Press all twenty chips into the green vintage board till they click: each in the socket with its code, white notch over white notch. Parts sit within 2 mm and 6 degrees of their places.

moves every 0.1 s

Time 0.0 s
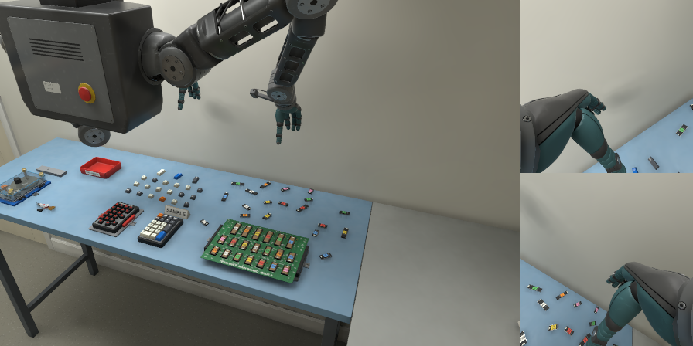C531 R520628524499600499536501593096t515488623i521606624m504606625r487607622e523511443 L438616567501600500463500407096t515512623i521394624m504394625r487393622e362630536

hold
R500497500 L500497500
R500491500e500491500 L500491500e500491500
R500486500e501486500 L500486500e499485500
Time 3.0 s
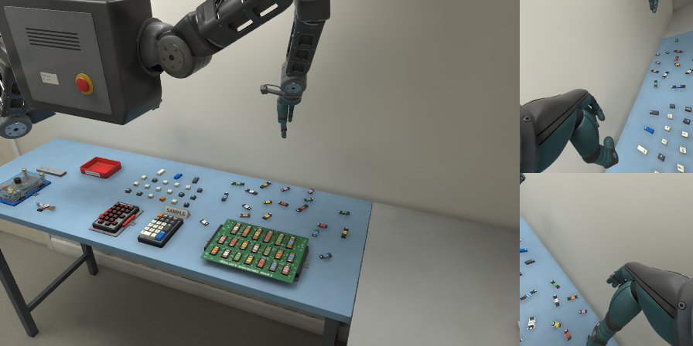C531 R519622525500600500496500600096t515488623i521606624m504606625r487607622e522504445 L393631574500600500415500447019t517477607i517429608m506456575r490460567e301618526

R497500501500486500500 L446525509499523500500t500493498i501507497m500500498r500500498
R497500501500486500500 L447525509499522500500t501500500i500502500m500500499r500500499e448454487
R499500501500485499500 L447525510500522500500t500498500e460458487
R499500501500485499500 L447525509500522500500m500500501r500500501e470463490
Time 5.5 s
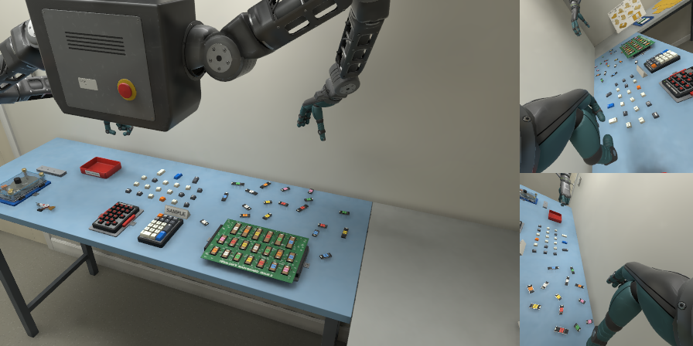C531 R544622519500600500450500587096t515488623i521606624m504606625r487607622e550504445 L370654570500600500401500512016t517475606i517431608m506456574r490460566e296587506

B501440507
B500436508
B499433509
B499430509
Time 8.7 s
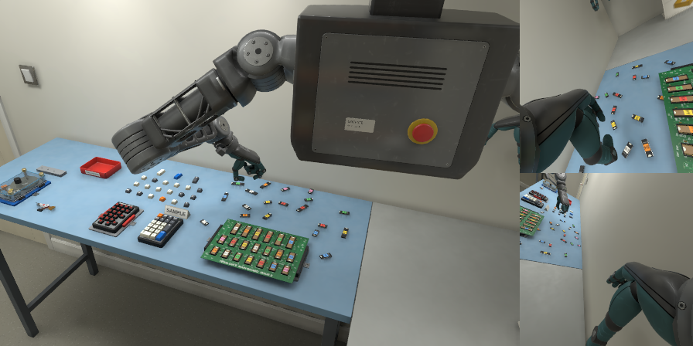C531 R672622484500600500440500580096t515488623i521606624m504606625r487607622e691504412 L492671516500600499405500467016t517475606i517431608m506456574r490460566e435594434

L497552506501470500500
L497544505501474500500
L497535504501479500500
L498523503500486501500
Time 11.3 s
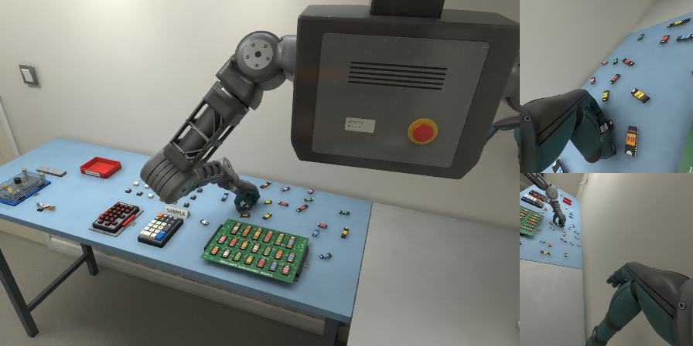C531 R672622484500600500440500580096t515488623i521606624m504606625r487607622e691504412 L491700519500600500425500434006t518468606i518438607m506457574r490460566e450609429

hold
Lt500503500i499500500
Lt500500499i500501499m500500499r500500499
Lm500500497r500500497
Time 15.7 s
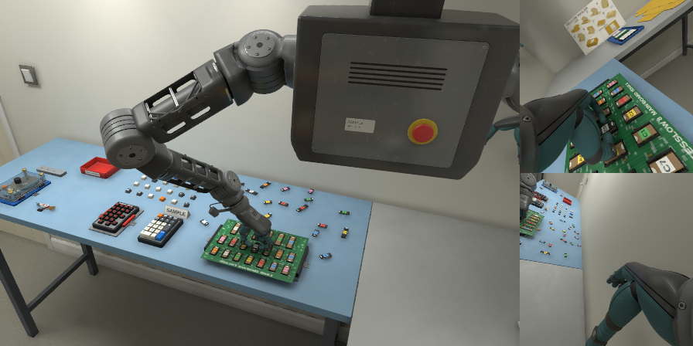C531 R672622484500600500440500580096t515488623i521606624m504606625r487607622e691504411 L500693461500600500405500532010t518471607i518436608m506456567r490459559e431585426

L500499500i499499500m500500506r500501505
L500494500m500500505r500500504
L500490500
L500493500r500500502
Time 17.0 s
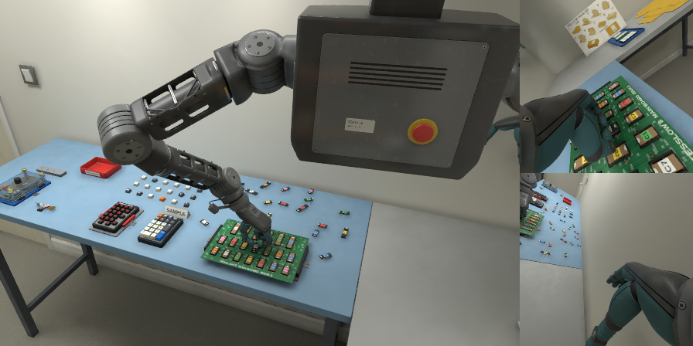C531 R672622484500600500440500580096t515488623i521606624m504606625r487607622e691504411 L500691461500600500405500532001t518466607i518443608m506457574r490460566e430583426

Lt499497500
Lt500497500
Lt500501499i500501499
Lt501498498i501504498m500500498r500500498
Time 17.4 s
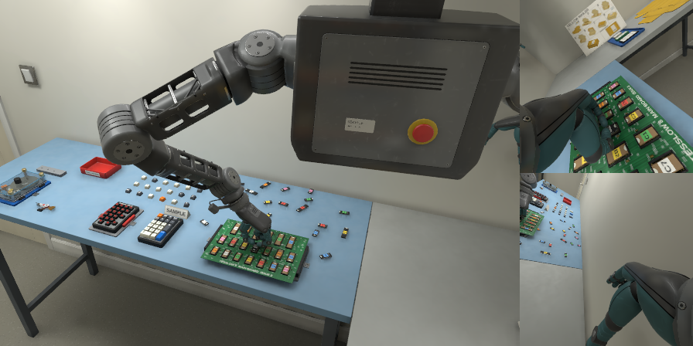C531 R672622484500600500440500580096t515488623i521606624m504606625r487607622e691504411 L500691461500600500405500532000t517464606i519445608m506457574r490460566e430583426

Lt500500499i500502499m500499500r500499500
Lt501496498i501504498m500500498r500500498
L500501500t501493497i501506497m500500497r500500497
L500502500t500499501i500497501m500500501r500500501
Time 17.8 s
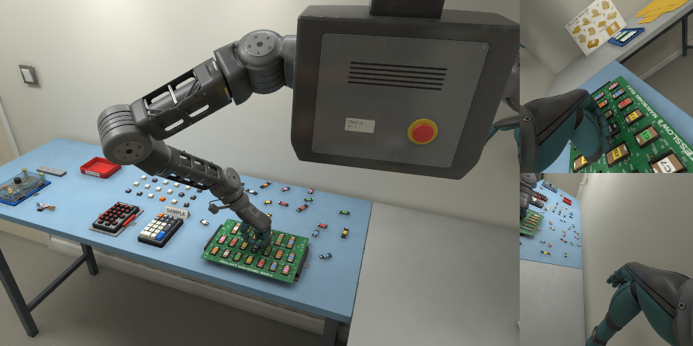C531 R672622484500600500440500580096t515488623i521606624m504606625r487607622e691504411 L500691461500600500405500532000t518460604i520449606m507457571r490460563e430583426

L500503500i499496502
L500507500m500500502
L500510500m500500501
L500511500
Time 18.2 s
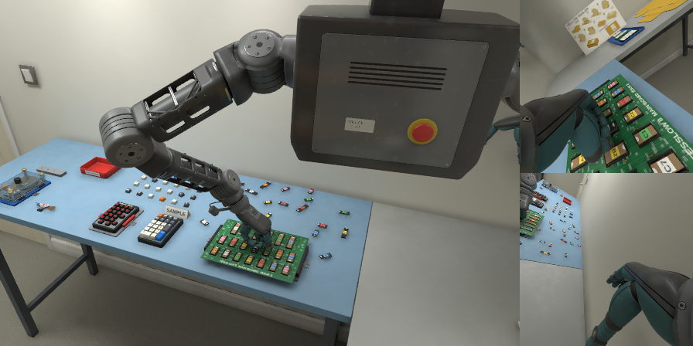C531 R672622484500600500440500580096t515488623i521606624m504606625r487607622e691504411 L500693461501600500405501532000t518461605i519445606m507457574r490459566e431584426

L499512500
L499511500t500500501i500500501
Lt500496499i500503500m500500497r500500497
Lt501492498i501507499
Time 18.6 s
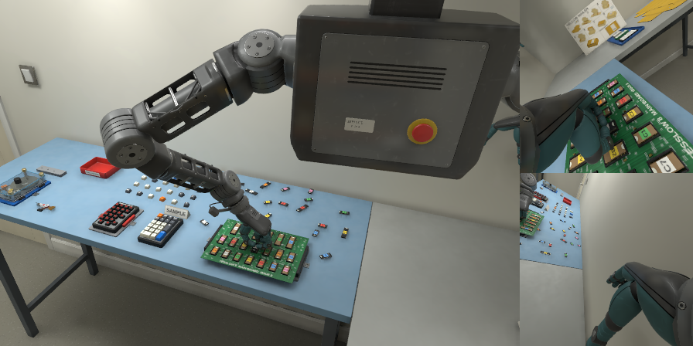C531 R672622484500600500440500580096t515488623i521606624m504606625r487607622e691504412 L500693461501600500405501532000t518460603i519446604m507456573r490459565e431585426

Lt501491498i501508499m500500497r500500497
L497507500m500500498r500500498
L497498500t501499501i500502501m500500499r500500499
L497488502500499500500t500507504i499493503m500500502r500500502
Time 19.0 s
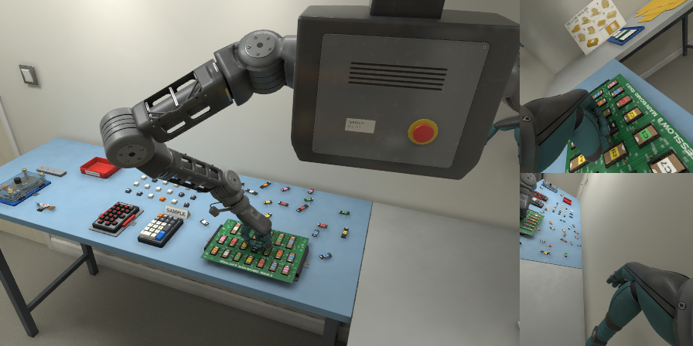C531 R673622484500600500440500580096t515488623i521606624m504606625r487607622e691504411 L500692461500600500405500532000t518459604i519447605m507456570r490459562e431585426

L498483511500495500500t500513503i498487503m500501503r500500504
L499484523500490500500t499512502
L499491541500482500500t500508501i499493501m499500502e504506499
L496496556500475500500e508515499
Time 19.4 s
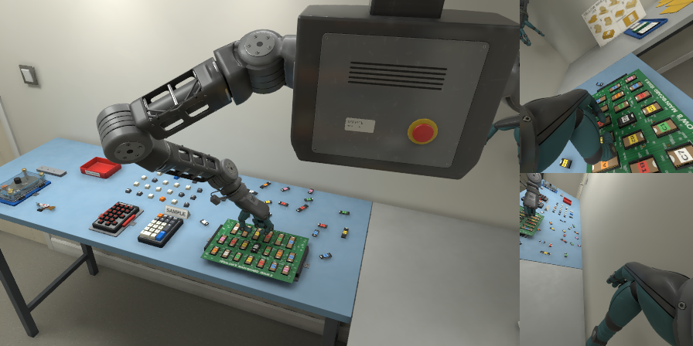C531 R672622484500600500440500580096t515488623i521606624m504606625r487607622e691504411 L499687473500600500401500513011t518472606i518434608m506457574r490459566e430583427

L496499563500472500500m500499501e511521502
L496500564500471500500t500501500
L496500564501471500500
L495500564501471500500
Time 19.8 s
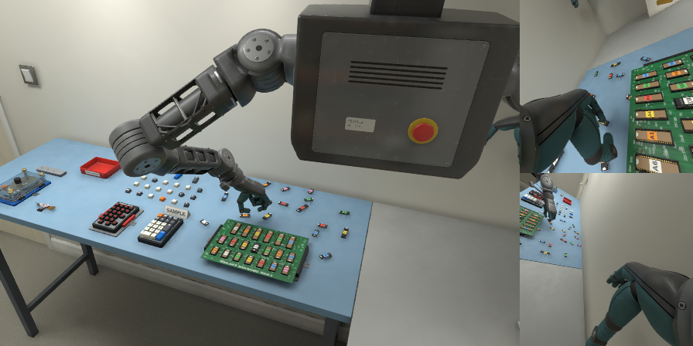C531 R672622484500600500440500580096t515488623i521606624m504606625r487607622e691504412 L497687500500600499404500471012t518473606i518434608m506456574r490459566e435592429

L495500564501472500500
L496500563500472500500
L496503563500471500500
L496505561501472500500e530534517
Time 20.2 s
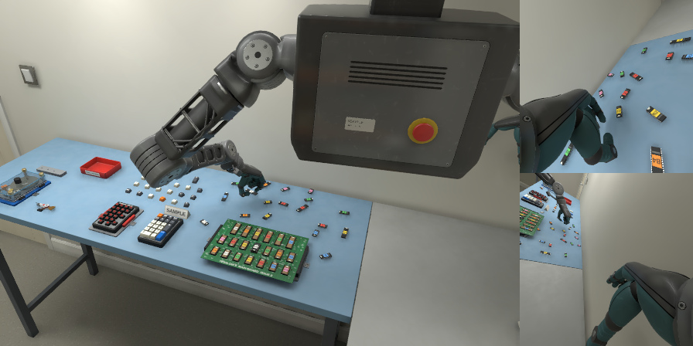C531 R672622484500600500440500580096t515488623i521606624m504606625r487607622e691504412 L495688528501600499424500435012t518473606i518434608m506456574r490459566e443604436

L496507552501476500500
L497507540500481501500
L498506526500487501500
L499504514501493501500
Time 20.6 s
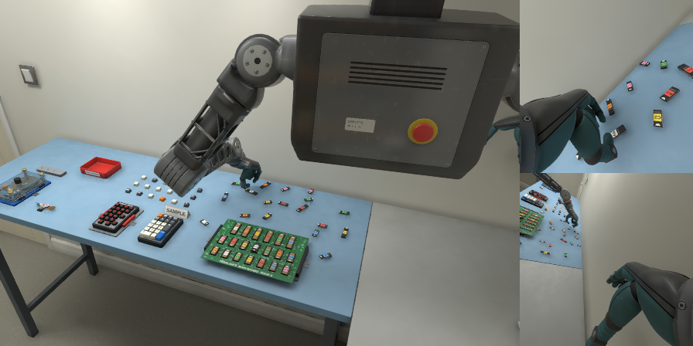C531 R672622484500600500440500580096t515488623i521606624m504606625r487607622e691504411 L494691543501600499443500418012t518473606i518434608m506456574r490459566e454615443

L499502505
hold
L500500500500500500500
hold
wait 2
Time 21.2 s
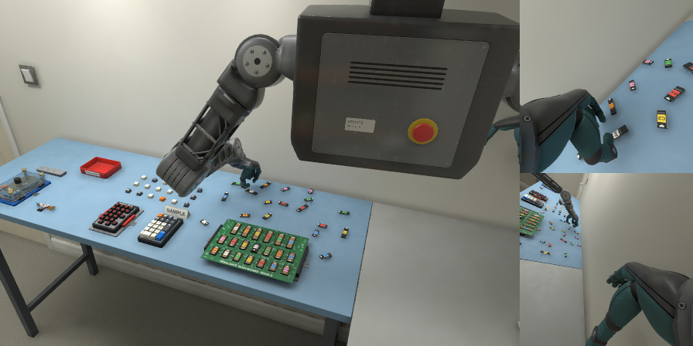C531 R672622484500600500440500580096t515488623i521606624m504606625r487607622e691504412 L494691544500600500444500417012t518473606i518434608m506456574r490459566e454615443

L499509500
L499518500
L500520500500501500500
L500516500
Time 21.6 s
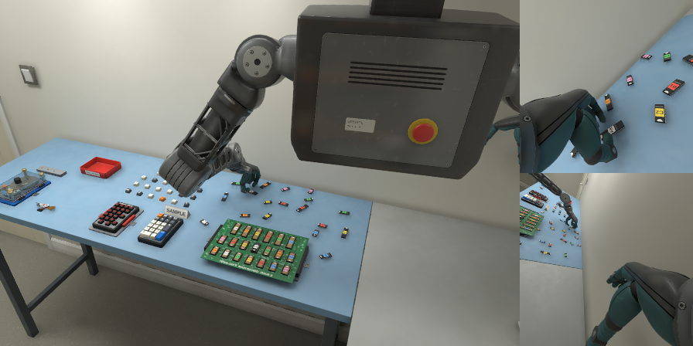C531 R672622484500600500440500580096t515488623i521606624m504606625r487607622e691504412 L493696544500600499443500418012t518473606i518434608m506456574r490459566e456616445

L500511500
L500507500
L500504500
L500502501
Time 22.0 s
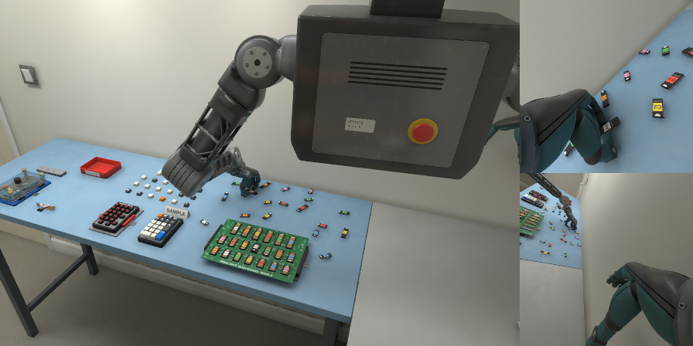C531 R672622484500600500440500580096t515488623i521606624m504606625r487607622e691504412 L493700544500600500443500418012t518473606i518434607m506456574r490459566e457617446

hold
hold
Lt500495500i500504501
hold
Li500504501
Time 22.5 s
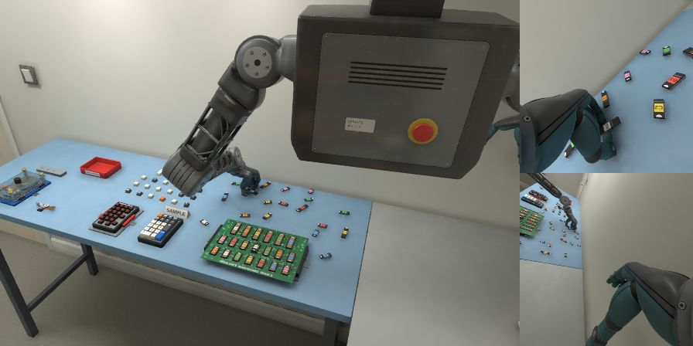C531 R672622485500600500440500580096t515488623i521606624m504606625r487607622e691504412 L494700544500600500443500418007t518469606i518437608m506456574r490459566e457617446

Lt500497500i501505500
hold
Lt500498500
Lt500501499i500501499m500500499r500500499
L499502498t500500498i500502498m500500497r500500497
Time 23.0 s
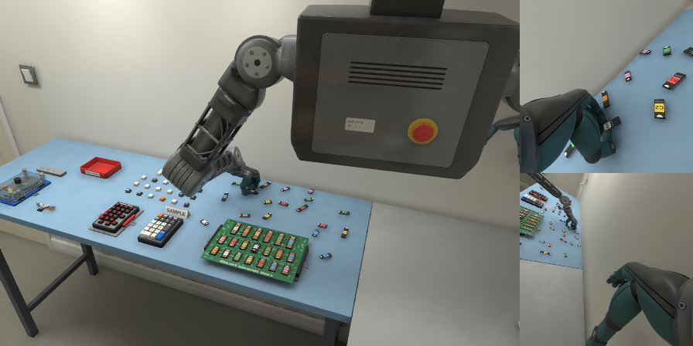C531 R672622485500600500440500580096t515488623i521606624m504606625r487607622e691504412 L494700544500600500443500418005t518467607i518439608m507456574r490459566e457617446

L499501498
L500494499t500497499i500504499m500500497r500500497
L500486498499501500500i500503500m500500497r500500497
L499476492496506503500t500498500m500500497
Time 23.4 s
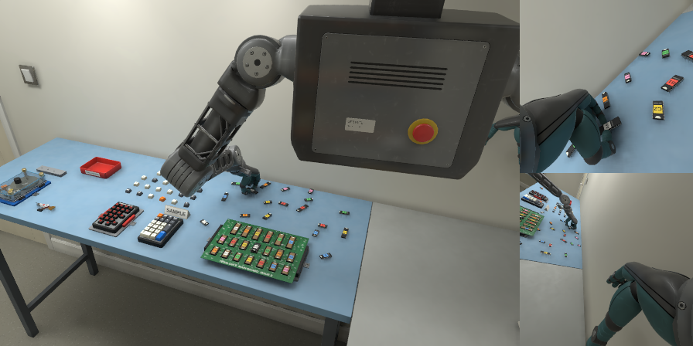C531 R672622484500600500440500580096t515488623i521606624m504606625r487607622e691504412 L493697543500600499442500418004t518468606i518440608m507456570r490459562e456616445

L498471482492512507500t500498499i500503499m500500497r500499497
L496473467490522510500t500497499i501504498m500500497
L495480454489530512500e469472501
L493488446491534511500
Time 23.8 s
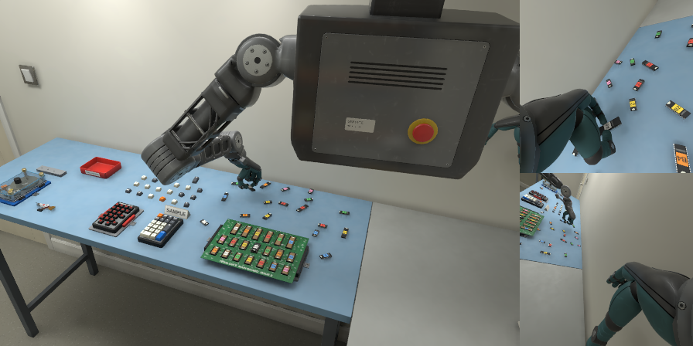C531 R672622484500600500440500580096t515488623i521606624m504606625r487607622e691504411 L491686530485598489423481439004t518467606i518440608m507456567r490458559e444606445

L493495444494535508500
L492499444497535503500
L492502444499535498500
L491505444500535492500e480467488
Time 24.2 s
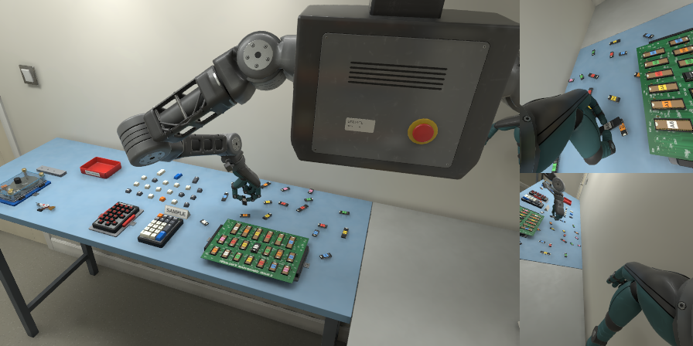C531 R672622484500600500440500580096t515488623i521606624m504606625r487607622e691504411 L488685507475597496404474485004t518467606i518440608m507456566r490458559e433592442

L490507446499533487500e485472488
L491509454498528485500
L493509466498522486500
L495507478497515489500
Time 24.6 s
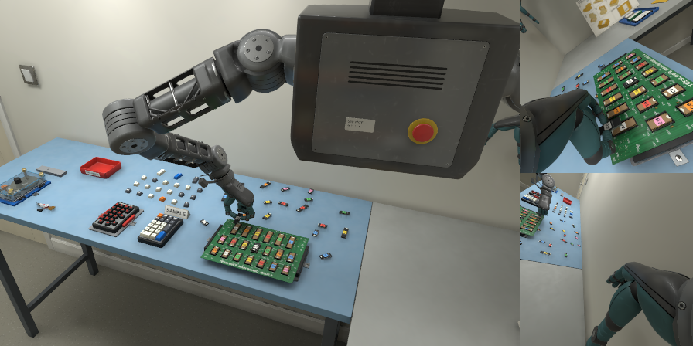C531 R672622484500600500440500580096t515488623i521606624m504606625r487607622e691504411 L485689488494600502404493526004t518467606i518440608m507456566r490458559e429584437

L497505487497509493500
L499503495
hold
L500500500500500500500
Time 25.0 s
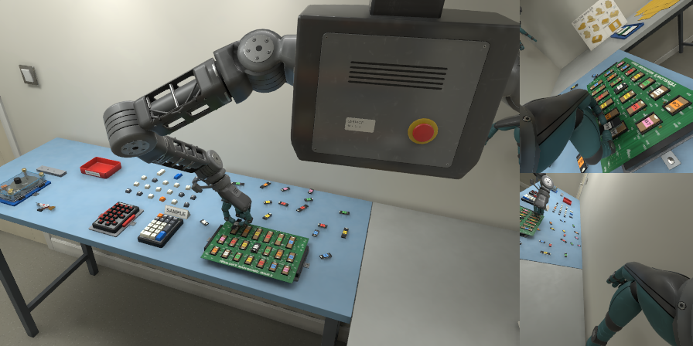C531 R672622484500600500440500580096t515488623i521606624m504606625r487607622e691504412 L485690484500600500406500534004t518467606i518440608m507456566r490458559e429585437

hold
hold
L499504501500498500500
L498508501500495500500
L498508501
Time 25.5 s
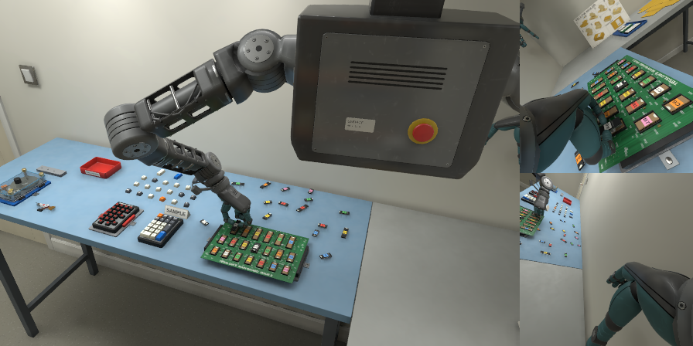C531 R672622484500600500440500580096t515488623i521606624m504606625r487607622e691504412 L484692484500600499404500530004t518467606i518440608m507456566r490458559e430586436

L499506501500498500500
L500504501
L500503500
hold
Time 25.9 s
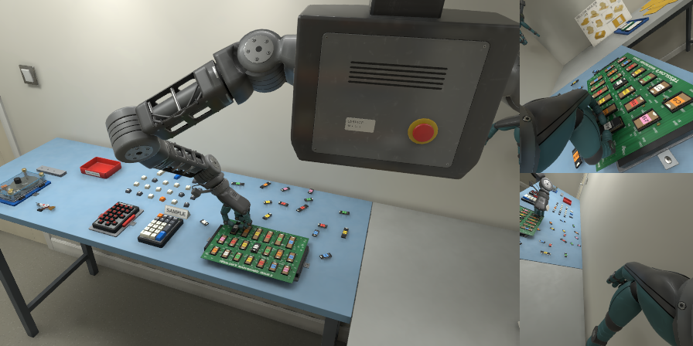C531 R672622484500600500440500580096t515488623i521606624m504606625r487607622e691504412 L484694484500600499404501529004t518467606i518440608m507456566r490458559e431587436

hold
Lt500498499i500503499
Lt500499500i500501500
L500500500t500501500i500499500
Lt500504500i500497500
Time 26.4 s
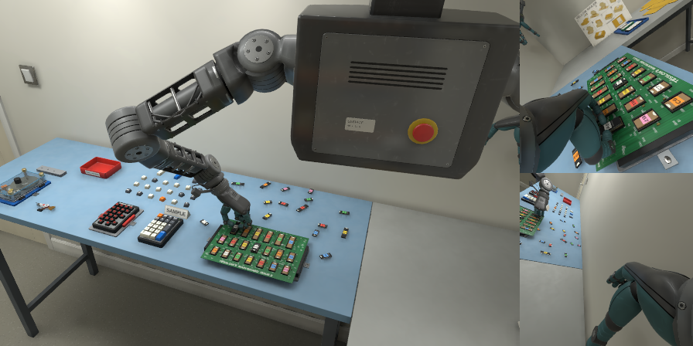C531 R672622484500600500440500580096t515488623i521606624m504606625r487607622e691504412 L484693484500600500404500529005t518468606i518440608m507456566r490458559e431587436

Lt500504501i500496500
Lt500503500
L500499500t500501500m500500502r500501502
L500495500m500500505r500501504
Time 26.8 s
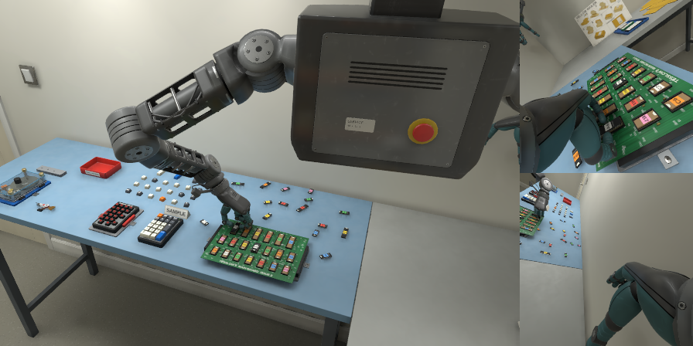C531 R672622484500600500440500580096t515488623i521606624m504606625r487607622e691504412 L484693485500600500404500529010t518472607i518436608m507456567r490459560e431587436

L500490500t500499500m500500506r500501505
L500492500i499499500m500500505r500500504
Lr500500503
Lm500500502
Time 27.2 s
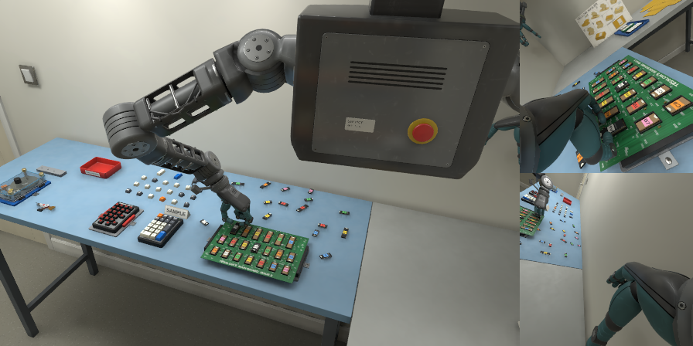C531 R672622484500600500440500580096t515488623i521606624m504606625r487607622e691504412 L484691484500600500404500529010t518471607i517435608m507456573r490459565e430585436

hold
Lt500495500i501505500
L499500498
L498500495i501505500
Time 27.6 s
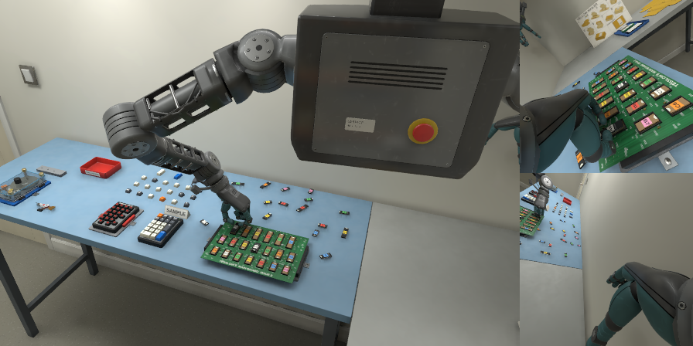C531 R672622484500600500440500580096t515488623i521606624m504606625r487607622e691504412 L484691484500600499404500529004t518467607i518439608m507456574r490460566e430585435

L498501495i500505500
L499501497i500505500
L500502499t499499500
L500503500t499497500
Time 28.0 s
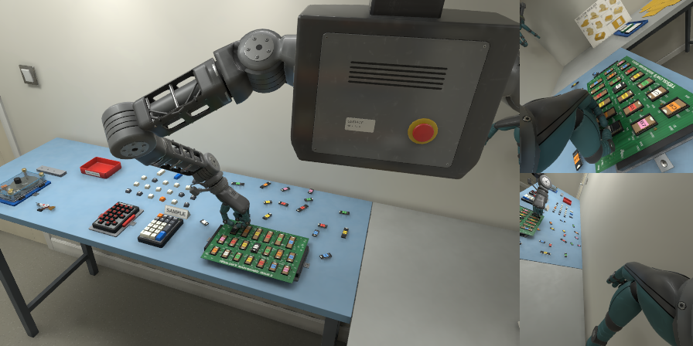C531 R672622484500600500440500580096t515488623i521606624m504606625r487607622e691504412 L483691483500600500404500529000t518465607i519444608m507456574r490460566e430585435

L500507500t500497500
L500510500t500500499i500502499
L500511499t501497498i501504498m500500498r500500498
L499512499t501495497i501507497m500500497r500500497
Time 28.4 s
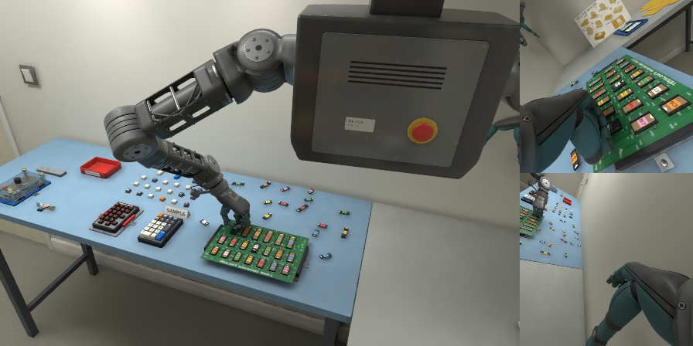C531 R672622484500600500440500580096t515488623i521606624m504606625r487607622e691504412 L484693483501600499404501529000t518463604i519446605m507456573r490459565e431587435

L499511499t501492497i501508497m500500497
Lm500500497r500500497
Lm500500497r500500497
Lm500500497
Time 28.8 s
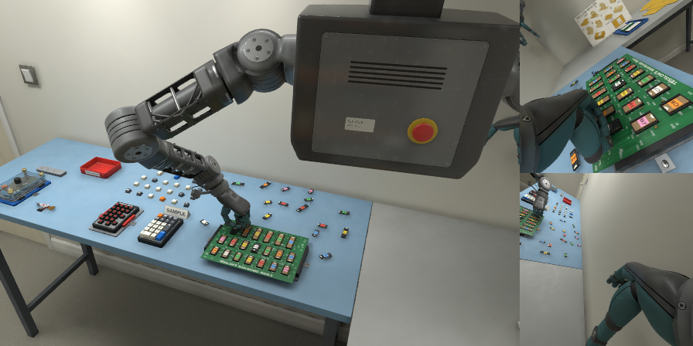C531 R672622485500600500440500580096t515488623i521606624m504606625r487607622e691504412 L484694483501600499404501529000t518460602i520448603m507456569r490459561e431587435

L497507499i501505500r500500498
L497498499t500499501i500501502m499500500r500500501
L497488500500499500500t500507505i499492504m499501503r500500504
L498482509500494500500t500512504i498486504m500500506r500500506
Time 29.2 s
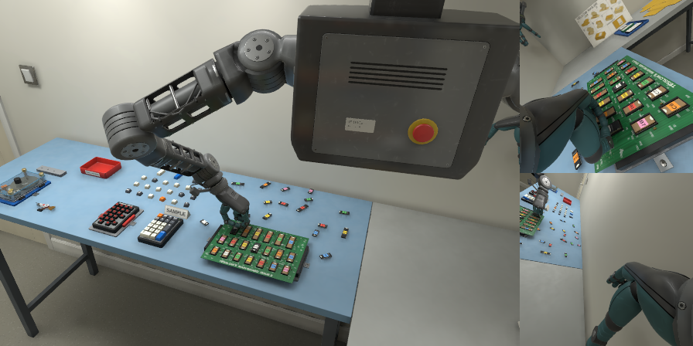C531 R672622484500600500440500580096t515488623i521606624m504606625r487607622e691504412 L483690483500600499404501527000t518463605i519444606m506457570r490460563e430585435

L500483521500487500500i498487502
L500491537500476500500t499507502m500500502
L500497549500466500500t499503500i499497500m500500501
L499500557501462500500e508516504
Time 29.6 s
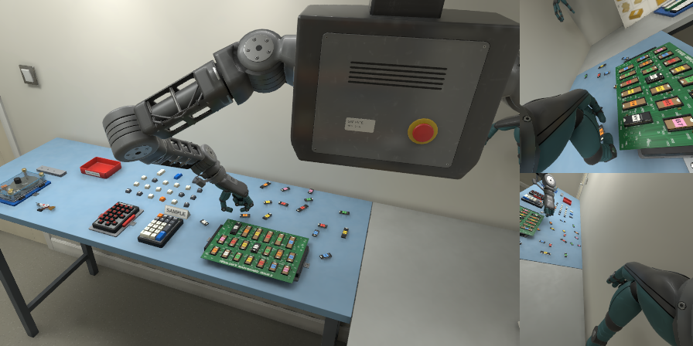C531 R672622484500600500440500580096t515488623i521606624m504606625r487607622e691504411 L483687500500600499401500489012t517472607i518434607m506457574r490459566e430586434

L499500557501462500500
L498500557501462500500
L499500556501462500500
L499500557501462500500
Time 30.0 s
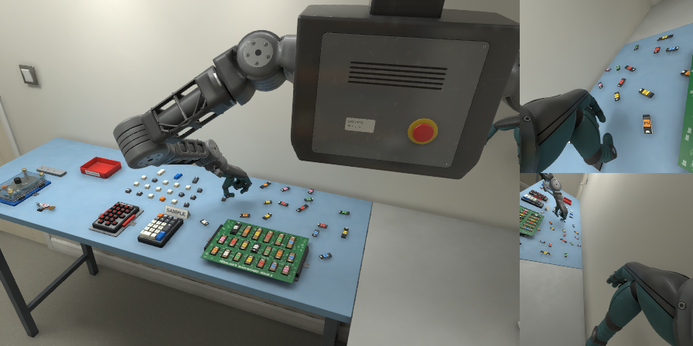C531 R672622484500600500440500580096t515488623i521606624m504606625r487607622e691504412 L482687524500600499422500438012t517473607i517434608m506457574r490459566e434593438

L498500557501462500500
L498502556501462500500e535542506
L498505554500462500500
L499508546500467501500
